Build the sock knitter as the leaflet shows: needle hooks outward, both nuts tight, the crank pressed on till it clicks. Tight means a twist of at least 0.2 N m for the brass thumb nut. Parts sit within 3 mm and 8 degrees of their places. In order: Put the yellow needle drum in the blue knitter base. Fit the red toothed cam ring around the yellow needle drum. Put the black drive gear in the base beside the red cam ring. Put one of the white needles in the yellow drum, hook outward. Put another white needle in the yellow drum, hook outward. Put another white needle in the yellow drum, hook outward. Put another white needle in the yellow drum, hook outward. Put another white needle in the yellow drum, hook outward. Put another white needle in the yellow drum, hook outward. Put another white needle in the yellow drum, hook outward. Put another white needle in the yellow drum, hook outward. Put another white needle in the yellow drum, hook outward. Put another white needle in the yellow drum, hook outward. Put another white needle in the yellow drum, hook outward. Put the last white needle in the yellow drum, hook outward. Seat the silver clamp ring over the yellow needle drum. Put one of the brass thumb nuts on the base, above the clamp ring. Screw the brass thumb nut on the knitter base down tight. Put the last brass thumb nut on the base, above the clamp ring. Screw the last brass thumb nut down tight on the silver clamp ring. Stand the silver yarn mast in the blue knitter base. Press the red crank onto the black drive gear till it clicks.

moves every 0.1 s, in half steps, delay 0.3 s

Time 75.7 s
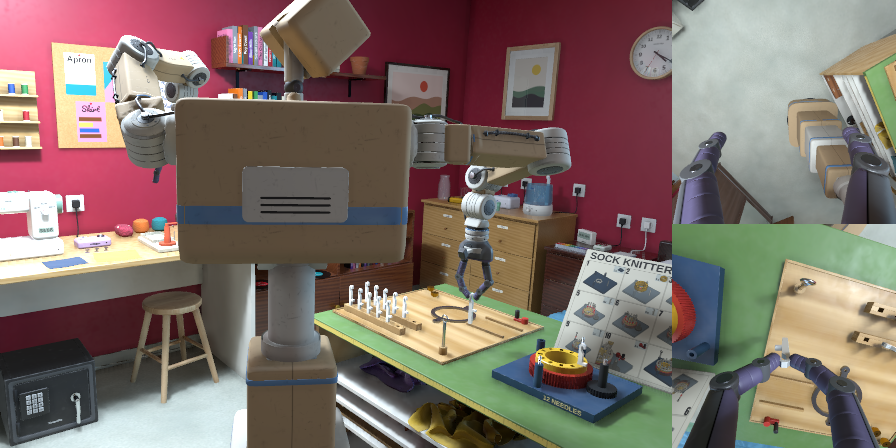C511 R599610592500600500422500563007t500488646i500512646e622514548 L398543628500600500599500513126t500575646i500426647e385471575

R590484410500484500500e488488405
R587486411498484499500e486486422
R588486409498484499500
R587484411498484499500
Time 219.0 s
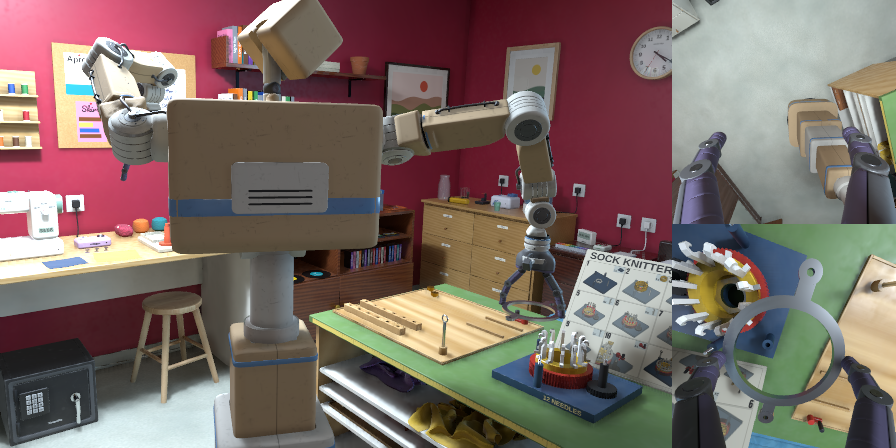C511 R628611573500600500420500559126t500426646i500572646e603495548 L372543639500600500597500525126t500575646i500426647e366471585

R522490429500504500500
R519508438
R512526463
R504540486
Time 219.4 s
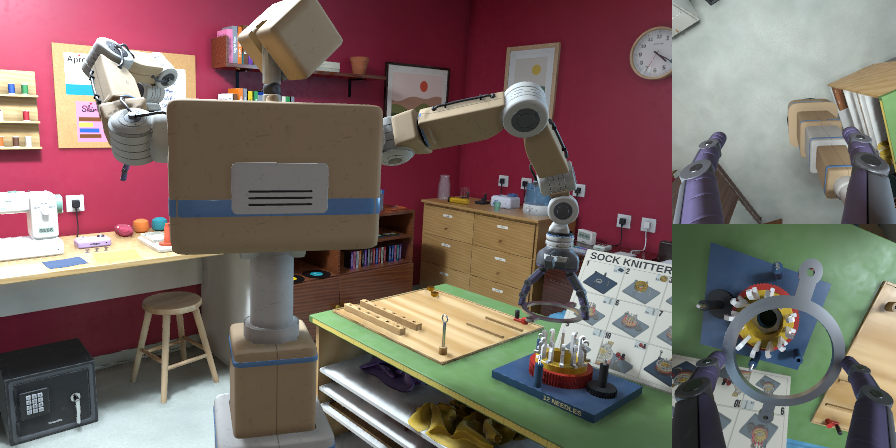C511 R634605556499600500421500561126t500426646i500572646e600493542 L372543639500600500597500525126t500575646i500426647e366471585

R499540497
R498530499
R497514498
R497502498
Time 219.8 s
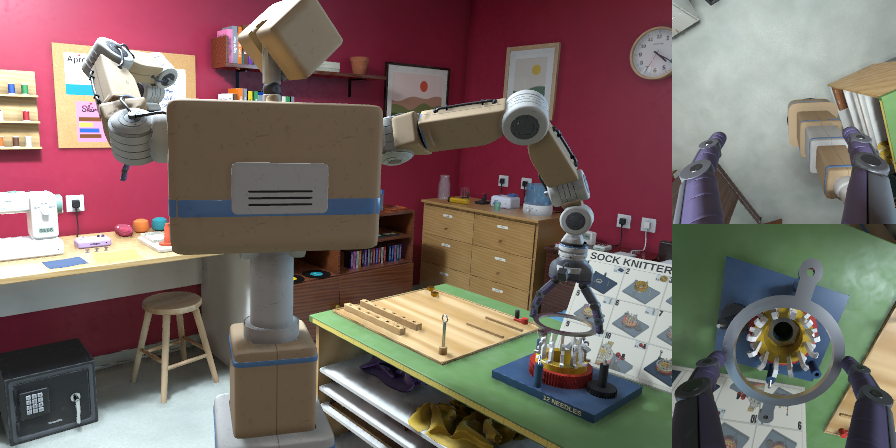C511 R637611549499600500421500562126t500426646i500572646e601498541 L372543638500600500597500525126t500575646i500426647e366471585

hold
hold
hold
R501500498500502500500
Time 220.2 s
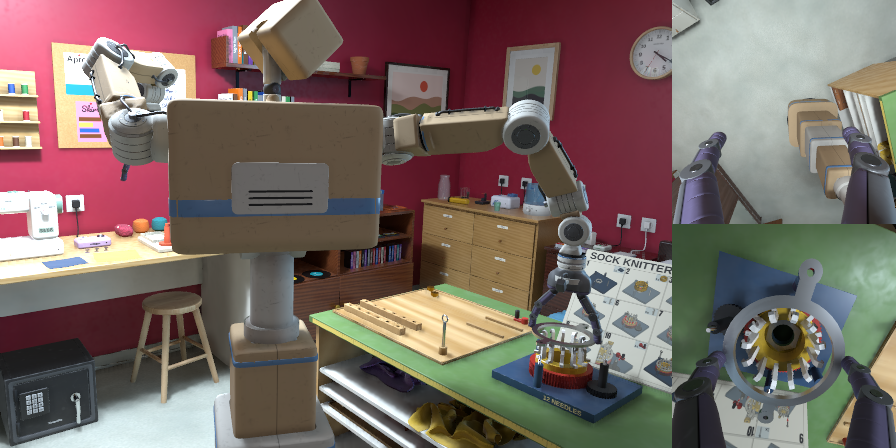C511 R636616549500600499421500562126t500426646i500572646e602501542 L372543638500600500597500525126t500575646i500426647e366471585

R501502498
R499504497
R499506497501500498500
R499506497t500513504i500477505
